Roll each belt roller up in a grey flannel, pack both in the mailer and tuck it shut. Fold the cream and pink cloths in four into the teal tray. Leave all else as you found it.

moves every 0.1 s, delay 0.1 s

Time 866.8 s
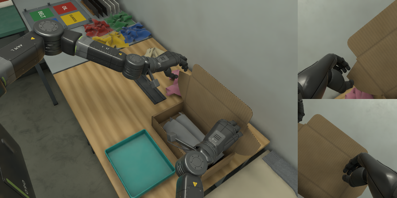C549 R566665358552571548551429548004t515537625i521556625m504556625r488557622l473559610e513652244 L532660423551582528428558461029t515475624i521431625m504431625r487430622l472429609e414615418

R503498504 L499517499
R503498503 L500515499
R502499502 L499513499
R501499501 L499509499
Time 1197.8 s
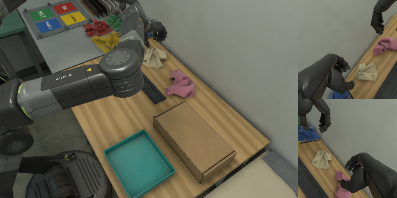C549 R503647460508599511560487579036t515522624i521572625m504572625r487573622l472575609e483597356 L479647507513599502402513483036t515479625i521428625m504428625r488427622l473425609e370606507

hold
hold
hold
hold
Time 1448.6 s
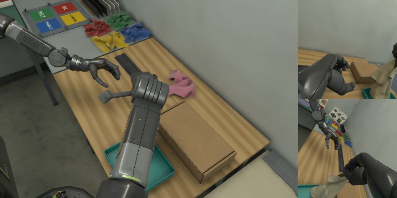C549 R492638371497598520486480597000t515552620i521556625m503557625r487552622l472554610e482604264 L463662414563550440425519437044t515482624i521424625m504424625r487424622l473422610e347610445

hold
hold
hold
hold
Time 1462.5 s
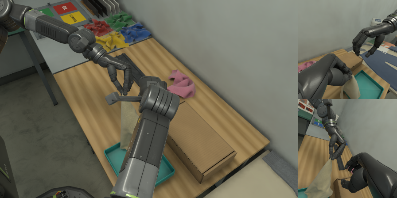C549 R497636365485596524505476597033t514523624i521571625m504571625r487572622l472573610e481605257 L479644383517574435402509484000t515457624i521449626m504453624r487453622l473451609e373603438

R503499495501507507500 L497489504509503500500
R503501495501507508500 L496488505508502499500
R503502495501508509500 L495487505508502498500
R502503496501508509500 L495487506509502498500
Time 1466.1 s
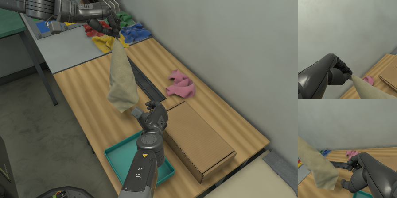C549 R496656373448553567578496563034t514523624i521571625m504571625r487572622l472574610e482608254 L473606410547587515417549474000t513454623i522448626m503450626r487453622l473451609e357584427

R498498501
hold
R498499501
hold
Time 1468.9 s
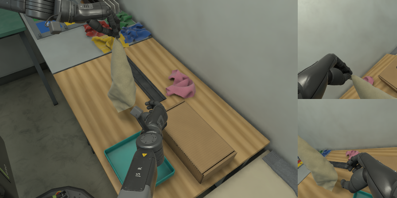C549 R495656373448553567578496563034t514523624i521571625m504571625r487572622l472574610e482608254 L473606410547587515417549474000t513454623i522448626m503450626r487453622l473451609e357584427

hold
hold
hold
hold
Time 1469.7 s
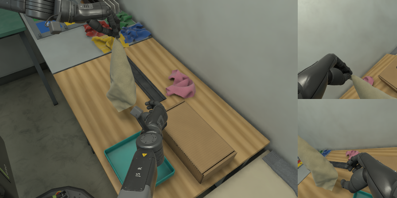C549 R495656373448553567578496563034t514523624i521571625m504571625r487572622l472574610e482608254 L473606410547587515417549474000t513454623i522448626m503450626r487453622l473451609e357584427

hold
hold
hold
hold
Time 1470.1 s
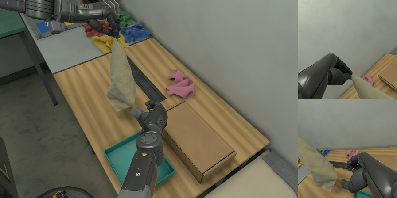C549 R495656373448553567578496563034t514523624i521571625m504571625r487572622l472574610e482608254 L473606410547587515417549474000t513454623i522448626m503450626r487453622l473451609e357584427

hold
hold
hold
hold
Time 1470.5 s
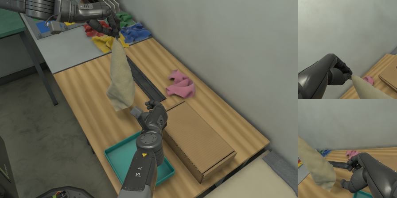C549 R495656373448553567578496563034t514523624i521571625m504571625r487572622l472574610e482608254 L473606410547587515417549474000t513454623i522448626m503450626r487453622l473451609e357584427

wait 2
L498499500500503500500
L498499500500506501500
L498499500500510502500
L498499500500512503500
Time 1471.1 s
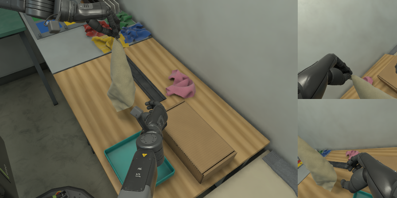C549 R495656373448553567578496563034t514523624i521571625m504571625r487572622l472574610e482608254 L473606409547587513415549479000t513454623i522448626m503450626r487453622l473451609e357586429

L498499500499514503500
L498499499499515503500
L498499500500516504500
L498499500500517504500
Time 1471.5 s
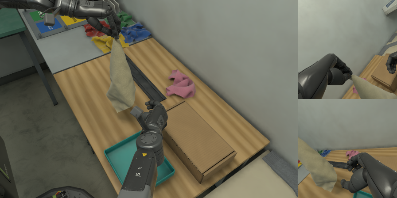C549 R495656374448553567578496563034t514523624i521571625m504571625r487572622l472574610e482608254 L473606409544590503410544496000t513454623i522448626m503450626r487453622l473451609e357592434

L498499499500518504500
L498499499500519504500e512515508
L498499499500519504500
L499499499500518503500
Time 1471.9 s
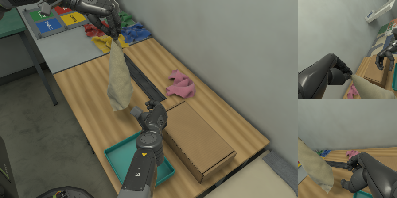C549 R495656374448553567578496563034t514523624i521571625m504571625r487572622l472574610e482608254 L472606409538592492410539520000t513453623i522448626m503450626r487453622l473451609e362598438

L499500498501518503500m502510494
L498500498501517503500
L498499498502517502500
L498499498502517502500
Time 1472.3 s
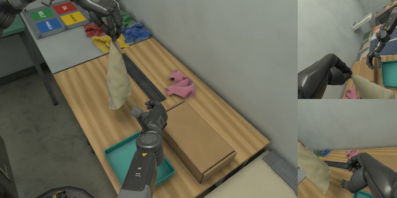C549 R495656374448553567578496563034t514523624i521571625m504571625r487572622l472574610e482608254 L471606408531594484416534542000t513453623i522448626m506448627r487453622l473451609e369603439

L498500498502517503500e520503495
L499500497503517503500
L499499497504518502500
L498500497504519503500
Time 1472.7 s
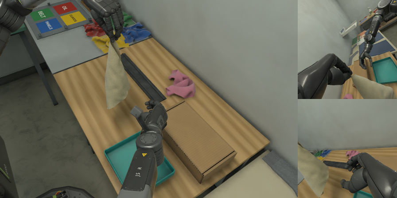C549 R495656374448553567578496563034t514523624i521571625m504571625r487572622l472574610e482608254 L471606407523595481428530563000t513452623i522449626m506448627r487453622l473451609e378604436

L498500497504519503500
L498500497504518503500
L498500497504517503500
L498500497504517503500
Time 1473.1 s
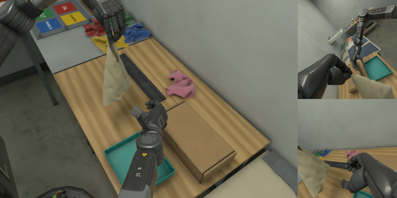C549 R495656373448553567578496563034t514523624i521571625m504571625r487572622l472574610e482608254 L470607406514597481447523582000t513452623i522449626m506448627r487453622l473451609e389604430

L498500497503516502500
L498500497503515502500
L497500498503513502500
L497500498503511502500
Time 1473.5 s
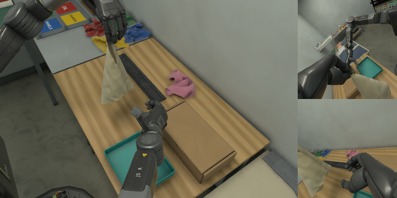C549 R495656373448553567578496563034t514523624i521571625m504571625r487572622l472574610e482607254 L470607405507598483466518592000t513452623i522449626m506448627r487453622l473451609e398603422

L498500498503509501500
L498499498502506501500m499513493
L498499499501503501500
hold
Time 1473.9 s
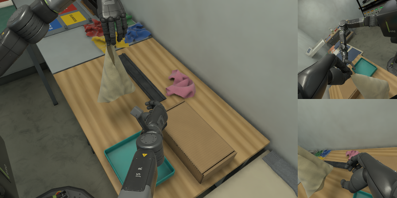C549 R495656373448553567578496563034t514523624i521571625m504571625r487572622l472574610e482607254 L469607404503599486477515596000t513452623i522449626m506447627r487453622l473451609e403601416

hold
hold
hold
hold
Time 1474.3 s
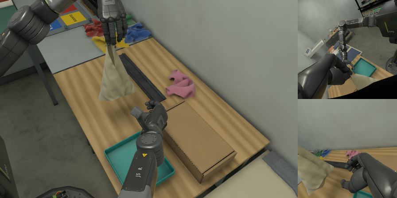C549 R495656373448553567578496563034t514523624i521571625m504571625r487572622l472574610e482607254 L469608404503599486477514596000t513452623i522449626m505447627r487453622l473451609e403601416

L497499500
hold
hold
L498500500
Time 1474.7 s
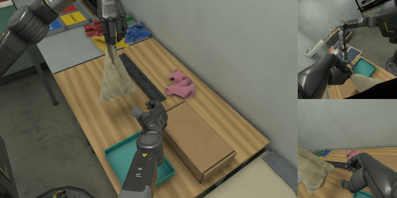C549 R495656373448553567578496563034t514523624i521571625m504571625r487572622l472574610e482608254 L469607404503599486477514596000t513452623i522449626m505447627r487453622l473451609e403601416

hold
hold
hold
hold
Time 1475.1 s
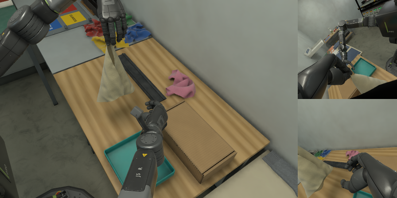C549 R495656373448553567578496563034t514523624i521571625m504571625r487572622l472574610e482608254 L469608405503599486477514596000t513452623i522449626m505447627r487453622l473451609e403601416

hold
hold
hold
hold
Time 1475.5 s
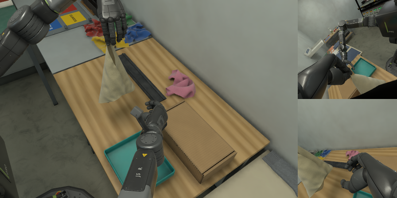C549 R495656373448553567578496563034t514523624i521571625m504571625r487572622l472574610e482608254 L469608405503599486477514596000t513452623i522449626m505447627r487453622l473451609e403601416

hold
hold
hold
hold
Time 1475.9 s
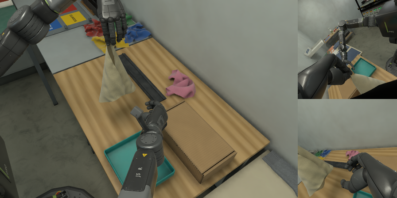C549 R495656373448553567578496563034t514523624i521571625m504571625r487572622l472574610e482608254 L469608405503599486477514596000t513452623i522449626m505447627r487453622l473451609e403601416

hold
hold
hold
hold
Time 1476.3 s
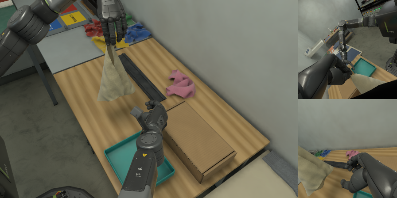C549 R495656373448553567578496563034t514523624i521571625m504571625r487572622l472574610e482608254 L469608404503599486477514596000t513452623i522449626m505447627r487453622l473451609e403601416

hold
hold
hold
hold
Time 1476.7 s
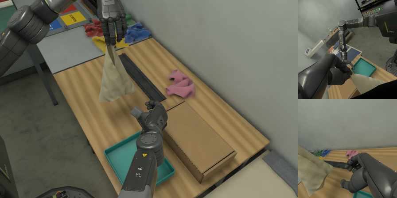C549 R495656373448553567578496563034t514523624i521571625m504571625r487572622l472574610e482608254 L469608404503599486477514596000t513452623i522449626m505447627r487453622l473451609e403601416

hold
hold
hold
hold
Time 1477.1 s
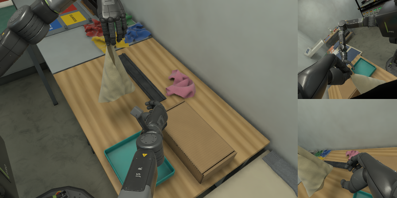C549 R495656373448553567578496563034t514523624i521571625m504571625r487572622l472574610e482608254 L469608404503599486477514596000t513452623i522449626m505447627r487453622l473451609e403601416

hold
hold
hold
hold
hold
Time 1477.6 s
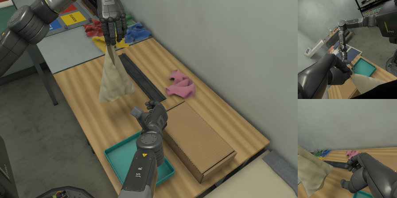C549 R495656373448553567578496563034t514523624i521571625m504571625r487572622l472574610e482608254 L469608404503599486477514596000t513452623i522449626m505447627r487453622l473451609e403601416

hold
hold
hold
hold
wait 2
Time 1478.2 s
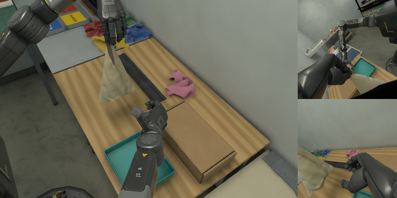C549 R495656373448553567578496563034t514523624i521571625m504571625r487572622l472574610e482608254 L469608404503599486477514596000t513452623i522449626m505447627r487453622l473451609e403601416

hold
hold
hold
hold
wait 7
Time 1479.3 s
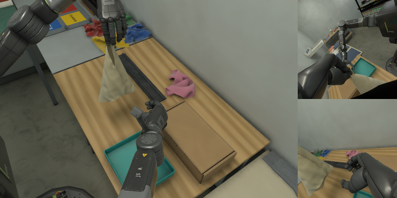C549 R495656373448553567578496563034t514523624i521571625m504571625r487572622l472574610e482608254 L469608404503599486477514596000t513452623i522449626m505447627r487453622l473451609e403601416

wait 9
R498499499500501498500 L499504500
R498499499501503495500 L499510500500499500500e492506511
R497500499501504492500 L499516500499497500500e487507518
R496501499501504491500 L498519500499496499500e484511523
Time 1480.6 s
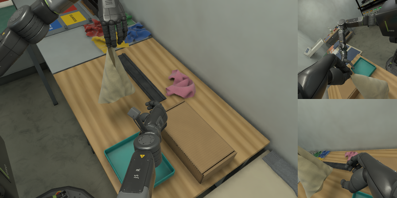C549 R495656373454555570579490560034t514523624i521571625m504571625r487572622l472574610e481608253 L470612404503599486475515596000t513452623i522449626m505447627r487453622l473451609e400603421

R496501499501505490500e501507494 L498521500499496499500
R497501499501505490500e502509494 L499521500499496499500
R496503498500505491500 L500522500498496499500
R496503498499504492500e502508497 L499521500498496499500
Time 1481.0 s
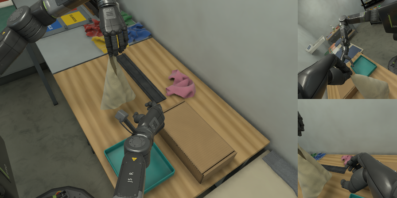C549 R495658373467560573581479554034t514523624i521571625m504571625r487572622l472574610e482611251 L470621404505599485470516594000t513452623i522449626m505447627r487453622l473451609e394609429

R496502499498504493500 L497520502498497499500
R496503500498504494500 L496517504499497499500
R494502501498504494500 L495516508499496499500
R493503501497504494500e502501505 L493516510498496499500
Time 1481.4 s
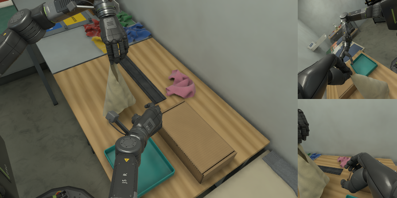C549 R494659372477565573582473550034t514523624i521571625m504571625r487572622l472574610e482612251 L469629406507598483465518592000t513452623i522449626m505447627r487453622l473451609e389614435

R494503502497504494500e503502506 L491517513498496499500
R493504502497503495500e503503507 L490516515498497499500
R493503503496503495500e502498509 L489516516498497499500
R493503503495503495500e502498510 L489517516498497499500
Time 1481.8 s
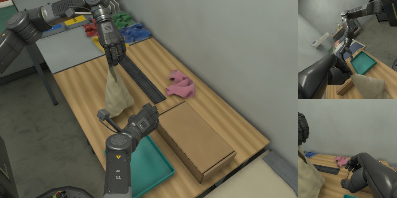C549 R492662373486570570582469547034t514523624i521571625m504571625r487572622l472574610e483612253 L466637412509598480461522590000t513452623i522449626m505447627r487453622l473451609e383620440

R494502503495503495500 L488517517498497499500
R494504502495503497500 L489517516498497500500
R494504503495502497500e501495512 L489517516498497499500
R495504503495502497500e502498512 L489518516498497499500
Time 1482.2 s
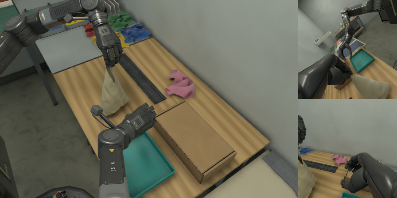C549 R490663375493575565582467546034t514523624i521571625m504571625r487572622l472574610e484610258 L461644419511597478457525587000t513452623i522449626m505447627r487453622l473451609e376625444

R495504504495502497500e501495513 L489519517498497499500
R495504504494502497500e500493515 L488519517498498499500
R494505504494502497500e498489518 L487520518498498499500
R494503504494502497500e498489516 L487518518498498499500
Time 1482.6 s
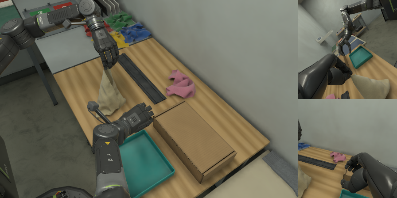C549 R488666376498581559582468547034t514523624i521571625m504571625r487572622l472574610e484607264 L457653426513596475455528585000t513452623i522449626m505447627r487453622l473451609e369631447

R494504504494502497500e497488518 L487519518498498499500
R495504504494501497500e497491518 L487519518498498499500
R495505505494501497500e496490520 L487519519498498499500
R495505505493501497500e496490519 L487519519498498499500
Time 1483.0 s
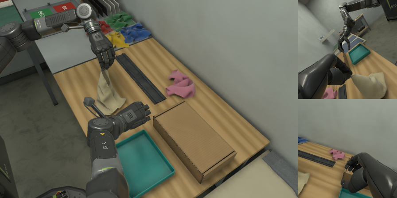C549 R486668378503585552582468548034t514523624i521571625m504571625r487572622l472574610e482603271 L451661434516595473453531582000t513452623i522449626m505447627r487453622l473451609e363636449

R495504505493501497500e497493518 L487518519
R494504505493501497500e498496517 L487518518499499499500
R494505505493500498500e497496518 L487518518498499499500
R494506506492500498500e497497519 L487518519498498499500
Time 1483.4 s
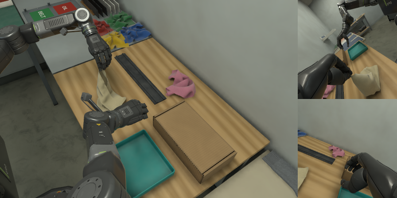C549 R484671380506590543581471550034t514523624i521571625m504571625r487572622l472574610e481601279 L446669443518594471452534581000t513452623i522449626m505447627r487453622l473451609e359640450

R494505508491499497500 L486519521498499499500
R492506509490499498500 L485520522498499499500e495507500
R492505509490499498500 L486520522498499498500
R493505508490499498500 L486519521
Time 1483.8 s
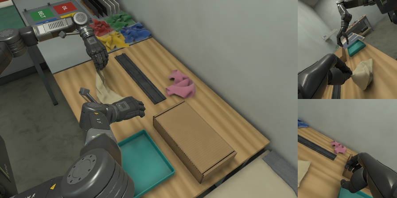C549 R481674384509595530580475555034t514523624i521571625m504571625r487572622l472574610e478597289 L440678452520593468451538579000t513452623i522449626m505447627r487453622l473451609e356643450

R493505508489499498500 L486519520499499499500
R493505508490499499500 L487517519498499499500
R494505508491499499500 L488515517498499499500
R495504507492499499500e495502518 L490513515
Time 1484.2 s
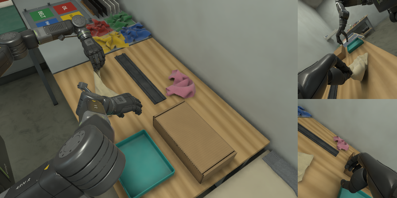C549 R479677387510598516578482559034t514523624i521571625m504571625r487572622l472574610e474595298 L435686461522591465451541577000t513452623i522449626m505447627r487453622l473451609e357647450

R495502505494499499500e499506513 L492510511
R496502503496500500500e501506508 L494507507500500500500
R498501501498500500500e501505505 L496503503
hold
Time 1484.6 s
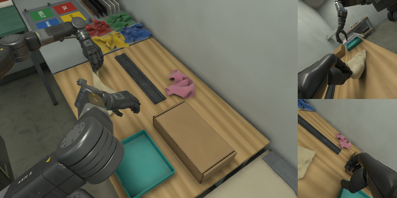C549 R477678389511599509578486561034t514523624i521571625m504571625r487572622l472574610e474597302 L433690465523591465451542576000t513452623i522449626m505447627r487453622l473451609e359649449

hold
R500498498
hold
hold
hold
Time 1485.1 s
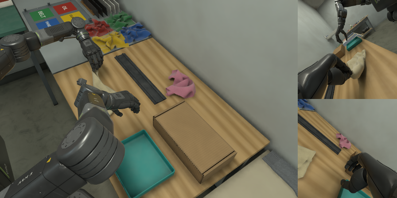C549 R477678389511599509578486561034t514523624i521571625m504571625r487572622l472574610e474597302 L432690465523591465451541577000t513452623i522449626m505447627r487453622l473451609e359649449

R501499498 L501498498
L502498497
R501500498
L500498498
R500499498
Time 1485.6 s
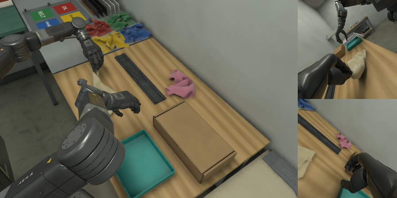C549 R478678389511599509578486561034t514523624i521571625m504571625r487572622l472574610e474597301 L433689464522591465451541577000t513452623i522449626m505447627r487453622l473451609e359649449

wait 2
L500498497 B500501500
L501499496 B500503500
L502499495 B500504500
L503499494499500499500 B500506500
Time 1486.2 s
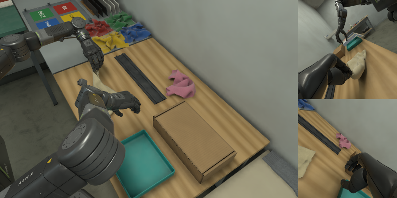C549 R478678389511599509578486561034t514523624i521571625m504571625r487572622l472574610e474597302 L433689464523591465451541577000t513452623i522449626m505447627r487453622l473451609e358649450

L504498492 B500508500
L504499491 B501509500
L505499490 B501510500
L506499488 B500511500
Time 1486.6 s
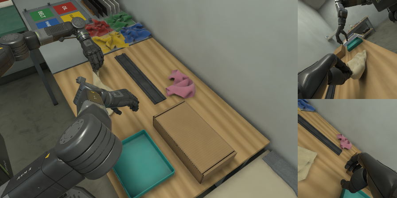C549 R476678393511599509578486561034t514523624i521571625m504571625r487572622l472574610e472597306 L433689465523591464451542576000t513452623i522449626m505447627r487453622l473451609e355649453

L507498487 B500513500
L506498486 B501514501
L507498486 B501514501
L508499486 B500515500
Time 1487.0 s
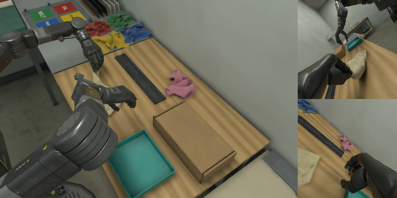C549 R473678397511599509578486561034t514523624i521571625m504571625r487572622l472574610e469597311 L433689465523591465451542576000t513452623i522449626m505447627r487453622l473451609e351650458

L509498484 B500516500
L509498483 B501516500
L508499484 B501516501
L509499484 B500517501
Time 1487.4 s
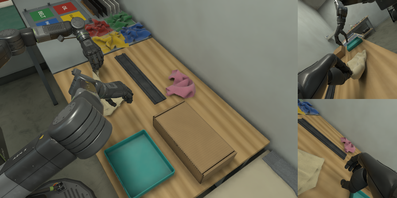C549 R469678403511599509578486561034t514523624i521571625m504571625r487572622l472574610e465597317 L433689464523591465451542576000t513452623i522449626m505447627r487453622l473451609e347651464

L509499484 B500517500
L508498484 B501516500
L509498484 B501516500
L509499485 B501515501
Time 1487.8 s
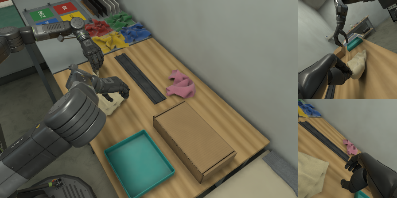C549 R465678410511599509578486561034t514523624i521571625m504571625r487572622l472574610e461597323 L433689465523591465451542576000t513452623i522449626m505447627r487453622l473451609e344651470

L508499485 B500515500
L507498487 B500514500
L506497486 B500513500
L506498488 B501512501
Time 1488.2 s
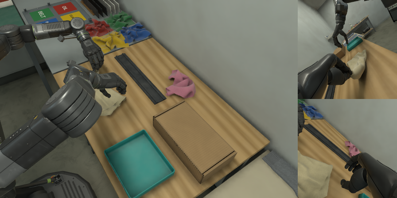C549 R462678415511599509578486561034t514523624i521571625m504571625r487572622l472574610e458597328 L433689465523591465451542576000t513452623i522449626m505447627r487453622l473451609e341652475

L506499489e504497500 B501511501
L505499491 B500510500
L505498491 B500508500
L503499492 B500506500
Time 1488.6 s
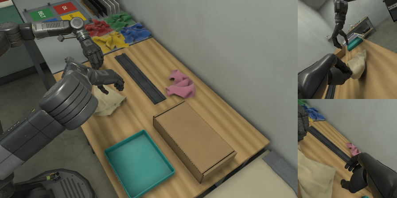C549 R460678419511599509578486561034t514523624i521571625m504571625r487572622l472574610e456597332 L433689465523591465451542576000t513452623i522449626m505447627r487453622l473451609e340651479

L503499494 B500505500
L502499495 B500504500
hold
hold
